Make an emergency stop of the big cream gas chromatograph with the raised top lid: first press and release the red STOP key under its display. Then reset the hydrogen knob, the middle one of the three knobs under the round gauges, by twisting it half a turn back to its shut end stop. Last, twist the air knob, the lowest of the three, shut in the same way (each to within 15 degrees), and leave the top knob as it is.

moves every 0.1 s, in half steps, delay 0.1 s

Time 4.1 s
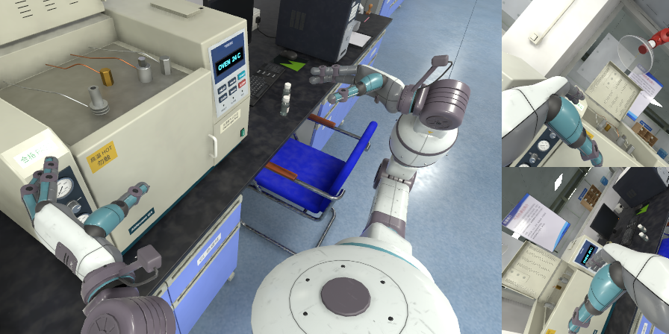C545 R549595411401511489491515598119t521486652i530630654m506630655e633690427 L442601335498514599596528498119t521513652i530370654m506370654e403677224

hold
Rt509505502i500504498m500501500
Rt546532501i502518492m500511498
Rt572569484i504529484m500528494
Rt564600459i506536476m500542485
Rt516608442i506530475m501545475
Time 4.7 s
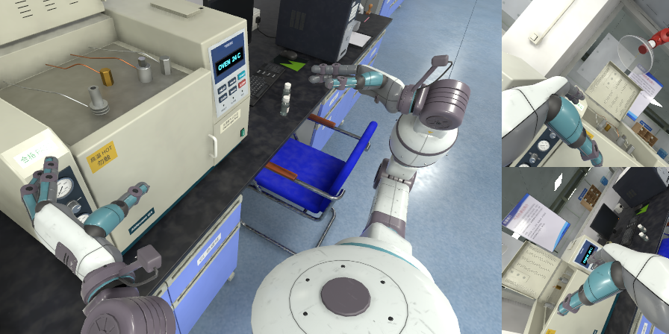C545 R549595411401511489491515598110t566514653i532646646m506642653e633690427 L442601335498514599596528498119t521513652i530370654m506370654e403677224

Rt480580453i504521480m501531478
Rt476539478i501505494m501512490
Rt487510496i498498502m500498501
Rt495490509i491471522m499465522
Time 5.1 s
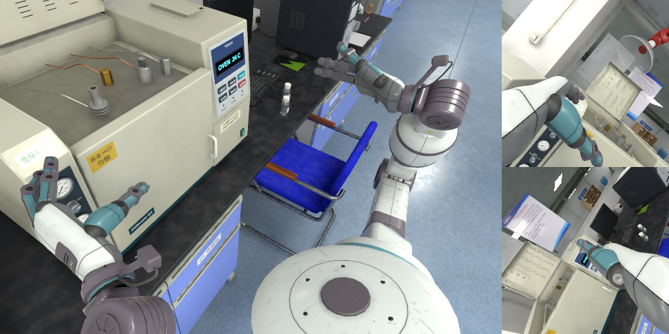C545 R549595411401511489491515598036t581623594i537673625m506687629e633690427 L442601335498514599596528498119t521513652i530370654m506370654e403677224

Rt490473515i488431531m499410520
Rt476456514i492404523m501380476
Rt462446500i497422508m503406444
Rt465457492m503458445
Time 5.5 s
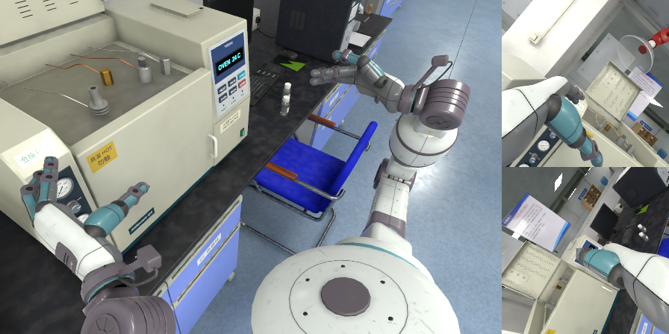C545 R549595411401511489491515598000t567601609i525608658m506596649e633690427 L442601335498514599596528498119t521513652i530370654m506370654e403677224

Rt476472491
Rm500499493
Rt495497496m500500498
R497504505498502499500t498499498i500497499 L499502504498500506500t500497501i500503501m500504500
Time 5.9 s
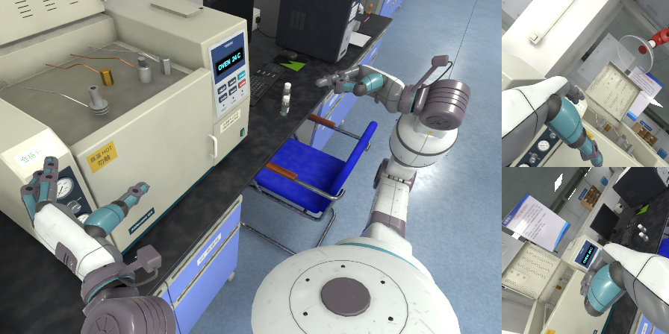C545 R549595411401511489491515598000t532556602i525567656m509554594e633690427 L442601335498514599596528498119t521513652i530370654m506370654e403677224

R492510514496504501500t499499499i501494498 L497506510496500515500t500493501i500507501m500507500
R486520527491508502500 L496512515494502530500t500490501i500510501m500510500
R481528539489510501500 L494518521493502544500t500489500i500511500m500511500
R474536549485514500500i500498500 L493526525489502557500t500490500i500510500m500511500e510522447
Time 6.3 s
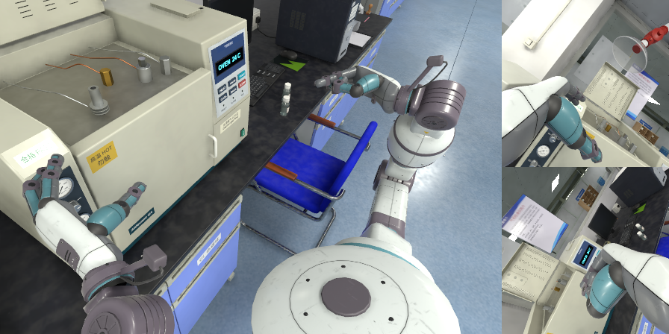C545 R548597414401510492494518598000t530555600i526561654m509555593e632692427 L442602336496516599592539497109t522507653i530378655m506377654e403678222

R469542560483518502500 L493534527486502569500t500489500i500510500m500511500e514524433
R468546566481520503500 L494542523484502574500t500489500i500510500m500511500e518526426
R467548570481520503500i500499500 L497550520484502576500t500489500i500511500m500511500e521526423
R465548569481520503500 L496560515482502574500t500489500i500511500m500511500e523522421
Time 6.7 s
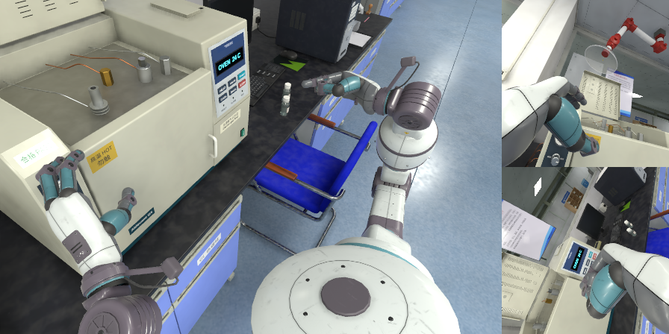C545 R542606426400509502504530595000t530554600i526560654m509555593e632698426 L440609342487523597566575491082t522493653i530391655m506390654e406682210

R465548569481520503500 L495568509483500572500t500489500i500511500m500511500e527516422
R465548569481520503500 L495574505481498570500t500490500i500510500m500511500
R467548570481522501500 L493576502478496567500t500492500i500505500m500505500
R467548570483522502500 L491580502475494564500t500498500i500504500m500504500
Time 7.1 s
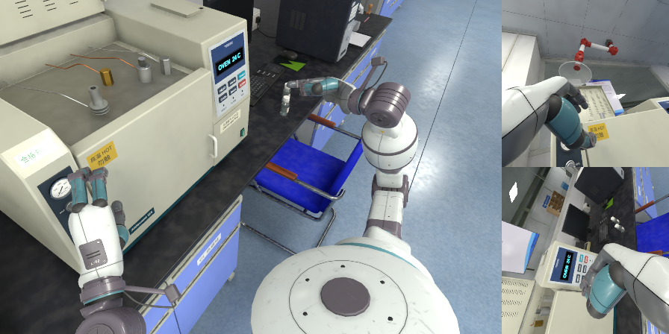C545 R535616441401508513515543589000t530555600i526560654m509555593e633702424 L438622344473525593520596480056t522480653i530404655m506404655e410685195

R465548569482522504500 L492582500473494563500t500498500e522486440
R465548569482522504500 L490584499473494561500i500504500e521478444
R465548569481522503500 L488584499471492561500t500492499i500506499m500504499
R465548569481520503500 L486584498471490561500t500499500i500500499m500501500
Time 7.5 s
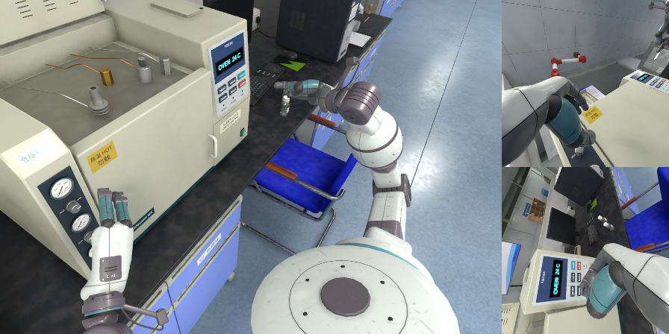C545 R528626456404508527527554580000t530555600i526560654m509555593e634702423 L436639344456525586479591463048t522477653i530409655m506408654e415684184

R465550569482520504500 L484582498469490560500i500498500m500499500
R467550570482522504500 L480580497469490560500
R465548569482522504500 L478578498471490561500m500499500e508468479
R468546566485520502500 L478574498473490555500
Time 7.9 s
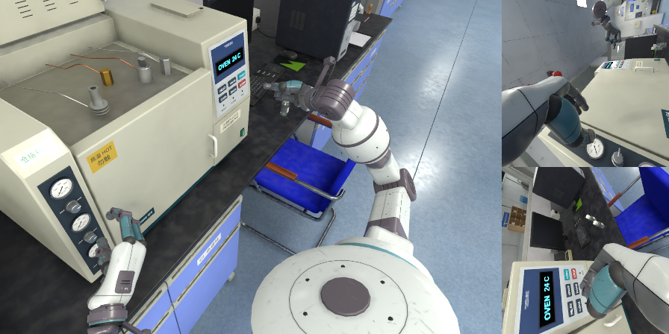C545 R521636471408510539536564568000t530555600i526560654m509555593e635697424 L432655343439518578447564444046t521475653i530409655m506408654e417680177

R471540561487518503500 L477566500476490550500
R476534552489514503500 L479556503480490542500
R480528542491512502500 L481548503484492535500
R485522531494510500500 L485536502489494526500
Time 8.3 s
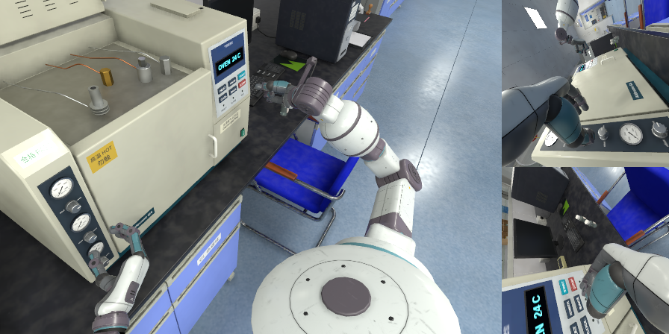C545 R515645484413513548542571556000t530555600i526560654m509555593e636689426 L426669343429504571434532432047t521476653i530408655m506408654e418677176

R490516522494508500500 L487528501493496519500
R493508512 L492518500497496512500
R496504507
hold
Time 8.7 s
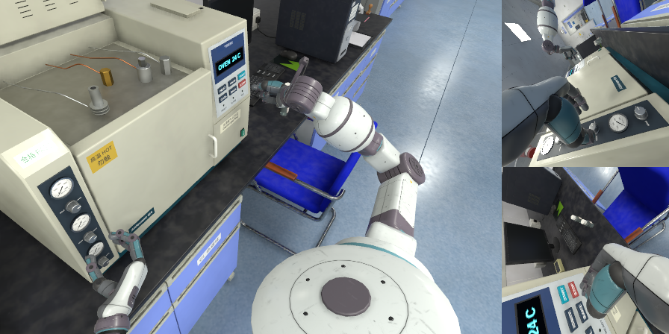C545 R513648489416514552544574551000t530555600i526560654m509555593e636684427 L423675343427497568433518428047t522476653i530408655m506408654e418678176

hold
hold
R494502507
R486504513
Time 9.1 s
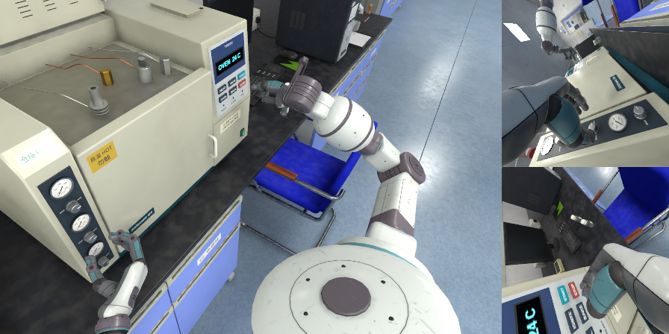C545 R512649490416514552544574551000t530555600i526560654m509555593e636684427 L423675343426497568433517428047t522476653i530408655m506408654e418678176

R478506519
R475506522
R478504521
R481504518
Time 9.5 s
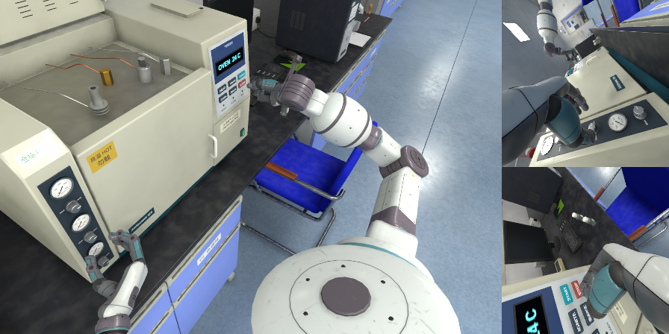C545 R508650494416515552545574551000t530555600i526560654m509555593e636678428 L423675343426497568433517428047t522476653i530408655m506408654e418678176

R479504515
R476504514
R478504513
R480502511499500502500
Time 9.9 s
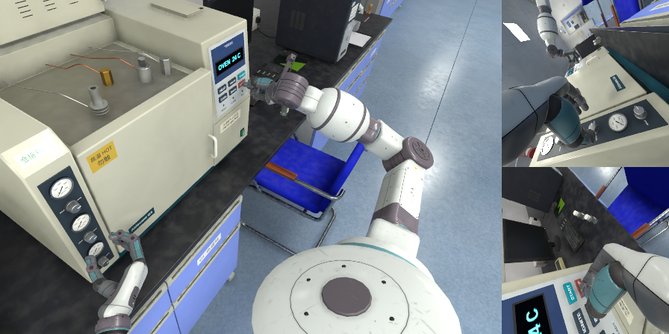C545 R505650496416515553545574551000t530555600i526559654m509555593e636669429 L424674343426497568433517428047t522476653i530408655m506408654e418678176

R480504513
hold
hold
hold
R490502506 L489502510498496499500t500496500i500504500m500503500
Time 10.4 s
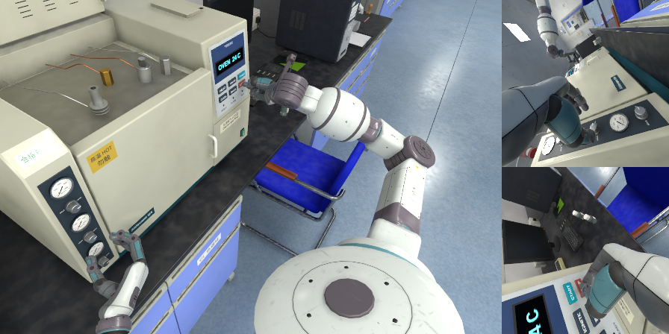C545 R505650496417514553545574550000t530555600i526559653m509555593e635668429 L424674343426496568433517428047t522476653i530408655m506408654e418678176

R501500498 L483502518498492499500t500495500i500505500m500505500
R520498489 L477500525499488498500t500495500i500505500
R539494477i500499500 L477498525499484498500t500496500i500506500m500505500e477490548
R554490467 L480496522499482498500t500496500i500505500m500505500
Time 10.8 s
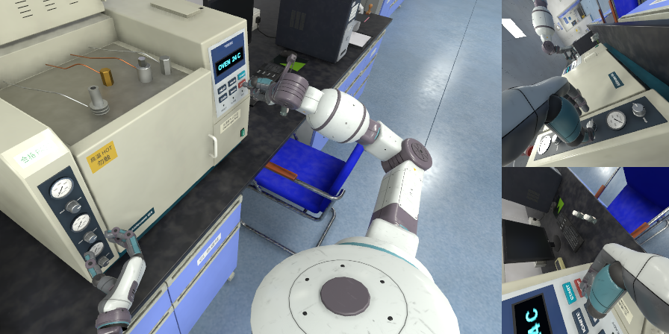C545 R506650495416514553545574550000t530555600i526559653m509555593e635673429 L421675346423498564437517425038t522471653i530413655m506412654e416678181

R557490465i500499500 L480496520499484498500t500496500i500506500m500505500
R550492468i500499500 L482502514499488498500t500496500i500506500m500505500
R540494473i500501500 L487500509498492499500t500496500i500506500m500505500
R532494480i500501500 L493500502t500496500i500506500m500505500
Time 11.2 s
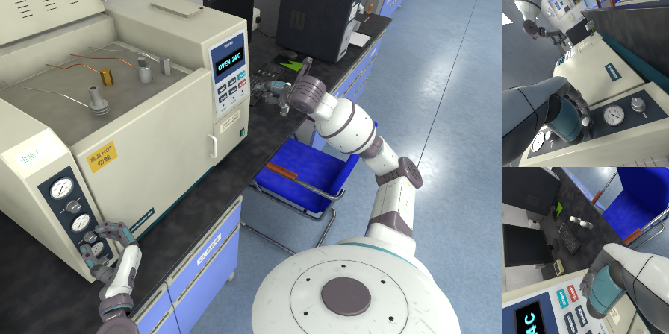C545 R516648489416514552544574550000t530554600i526560654m509555593e635690426 L416674350417499555445517418028t522467653i530420655m506418654e412677189

R524496486i500499500 L499498502500498500500t499496500i500506500m500505500
R515498492i500501500 Lt499495500i500506500m500505500
R507498496i500501500 Lt500495500i500501500m500505500
R503500497i500499500 Lt500500499m500505500
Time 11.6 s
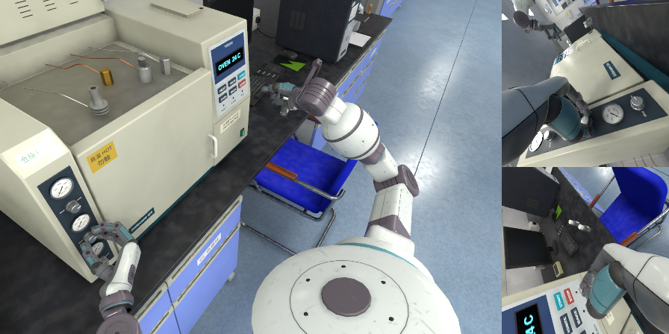C545 R522648486416514553544574550000t530554600i526559653m509555593e635695425 L416674350416500554447517417017t521463654i530426655m506424654e411677190

Lt500501499m500505500
Lt500497499i500503499m500500499
Lt501489498i500508498m500501499
Lt501484497i500510497m500502499
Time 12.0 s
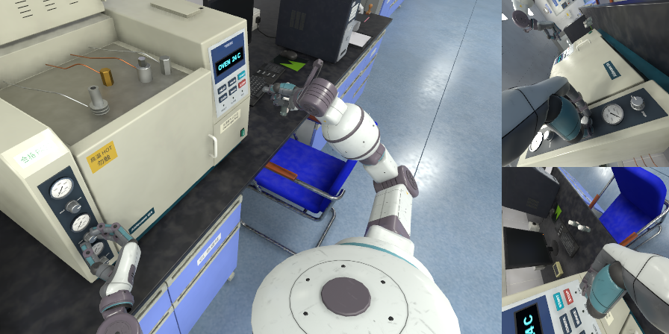C545 R522648485416514553544574550000t530555600i526559653m509555593e635696424 L416674350416500554447517417015t521463653i530426655m506428654e411677190

Lm500503499
L500500500502500499500
L499500502510500492500i499509497
L501500502520500487500
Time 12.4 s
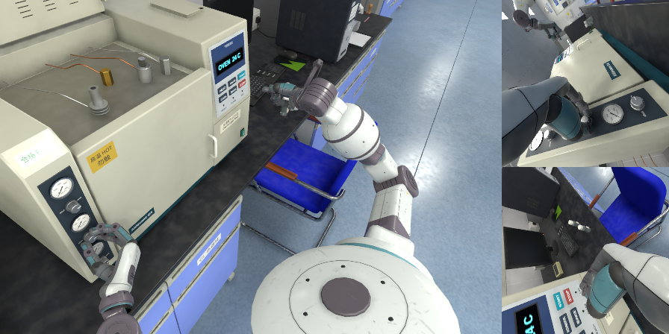C545 R522648485416514553544574550000t530555600i526559653m509555593e635696424 L415674350416500554447519417012t521460653i530427655m506428654e411677190

L501500502535500478500t502486496i499510497m500503498e509566505
L501498502547500471500t502484495i499511496m500504498e513584512
L501498502559500464500t503482495i499511496e515598521
L501498504569500460500t503481494i499512495m501504498
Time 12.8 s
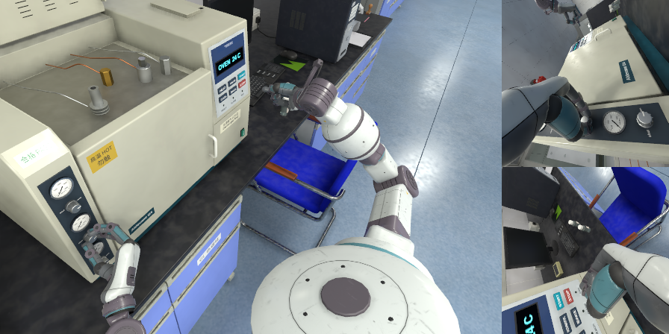C545 R522648485416514553544574550000t530555600i526559653m509555593e635696424 L416674350416501554454548426012t521461653i530428655m505428654e413688191

L501496504575498458500e526628550
L501496502578498455500i500511496
L501496502579498453500e537628578
L501496502579498453500e542624590
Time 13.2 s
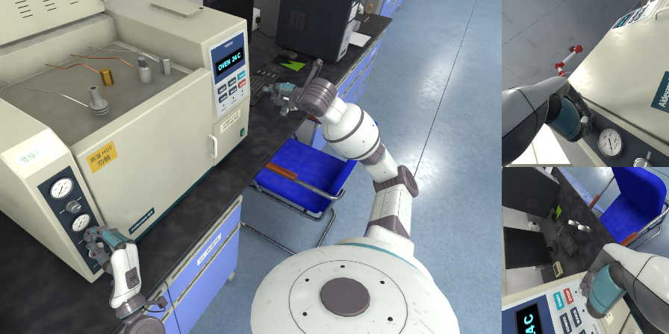C545 R522648485416514553544574550000t530555600i526559653m509555593e635696424 L416674350416501554477590463012t521461653i530428654m506428654e418713200

L501494502581498453500e549618602
L501494502581498453500e557612611
L501494502579496451500e564602618
L501494502579496451500
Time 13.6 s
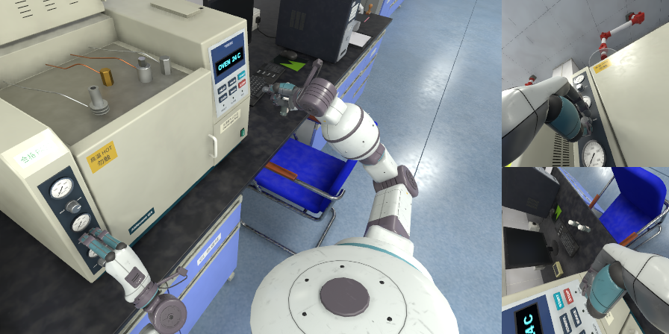C545 R522648485416514553544574550000t530555600i526559653m509555593e635696425 L415673350416500555511598517012t520461653i530429654m506428654e427736218

L502494501579498451500e574582627
L500494500579498453500
L500494500579496453500t506481494m500505498e581556629
L500494500579496451500e585544630
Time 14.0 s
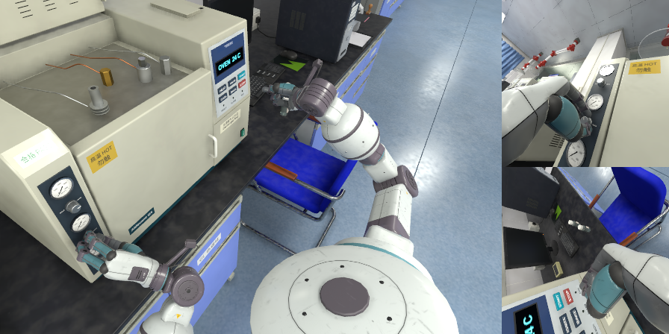C545 R522648485416514553544574550000t530555600i526559653m509555593e635696425 L415673350416500555541565563012t519461653i530430654m506428654e442754242

L501494498579498451500
L499496498577498450500e591526626
L499496498570498455500
L500496500560498462500e553498589
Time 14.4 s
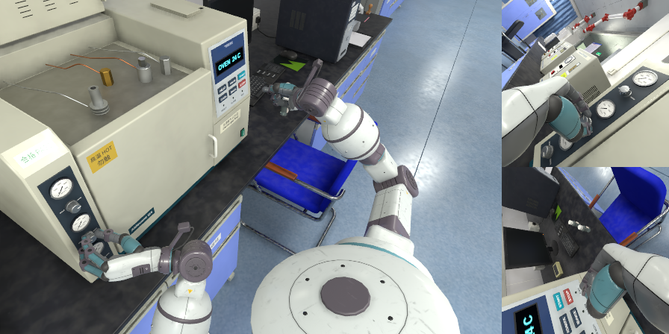C545 R522648485416514553544574550000t530555600i526559653m509555593e635696424 L415673350416500554554506584011t520460653i530430654m505427654e461762267

L500498500545498471500e510484554
L499498498532498480500e482476530
L499498498518500488500e482482514
hold
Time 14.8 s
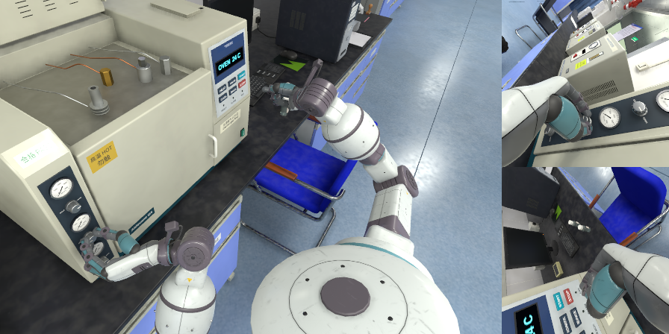C545 R522648485416514553544574550000t530555600i526559653m509555593e635696424 L415673349416499554551471581011t521460653i530429654m505427654e466760279

L500498500501500498500
hold
Lt505485496i499508497
Lt502494499i500503499m500502499
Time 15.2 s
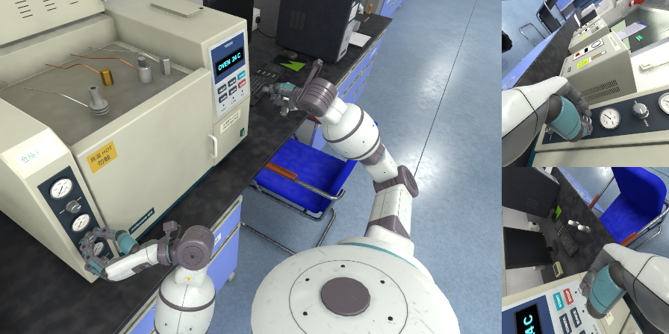C545 R522648485416514553544574550000t530555600i526559653m509555593e635696424 L415673349416500554551469580011t521460653i530429654m505427654e465759280

L502500499t500501500i501500500m500499500
L505500497i500499500
L505500497t500501500m500499500
L517502490i499499500m500499500
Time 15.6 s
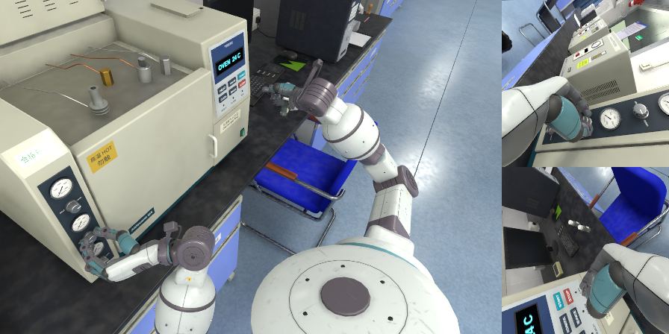C545 R522648485416514553544574550000t530555600i526559653m509555593e635696424 L415673349416500554551469580014t521461653i531428654m505425654e465759280

L529502483498500501500t500502500i500498500m500498500
L532510482475500516500t500506500i500493500m500493500e514524464
L523520485448500534500t500509500i500488500m500490500e487526418
L512530493428500545500t500511500i500486500m500488500e450514379
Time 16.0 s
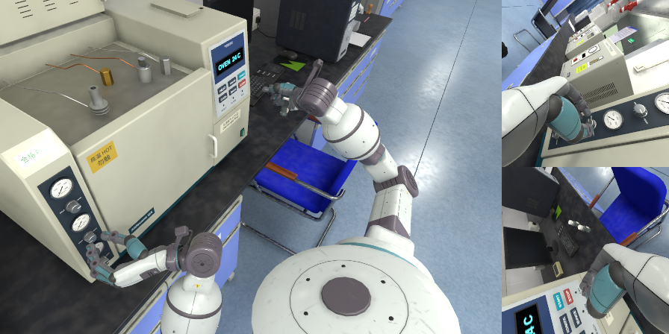C545 R522648485416514553544574550000t530555600i526559653m509555593e635696424 L421674346416500554553482583022t521465653i530424654m505421654e467761278

L505530497423500550500t501511500i500487500m500489500e425496364
L500532500422500552500t501507500e451502365
L501532502422502552500t500503500e459496365
L501532502421502549500e445476363
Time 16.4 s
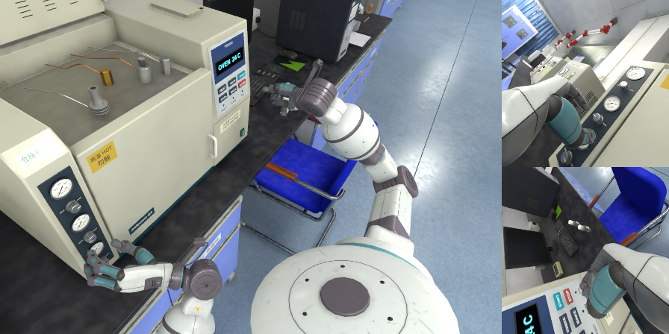C545 R522648485416514552544574550000t530555600i526559653m509555593e635696424 L422680346415500553547545576047t521476653i530409654m505409654e457763253

L499532502421502549500e427450363
L498534501423502550500m501500500e425436364
L500534500423504550500e429426369
L500532500421504549500e434418375
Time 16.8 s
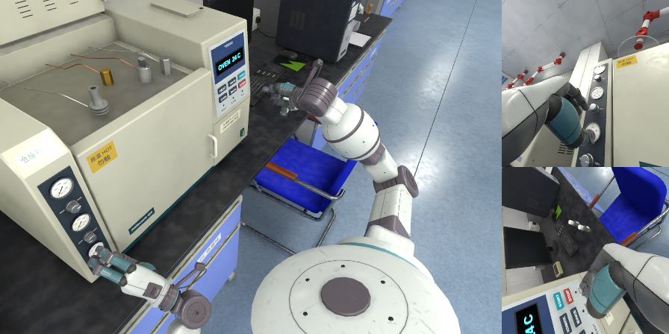C545 R522648485416514552544574550000t530555600i526559653m509555593e635696424 L422686346415500552523590537047t521476653i530408654m506408654e445755227

L498532499421504549500e440410385
L498532499421502549500e446404392
L499534498421502549500e452400402
L499532498421504549500e457396412
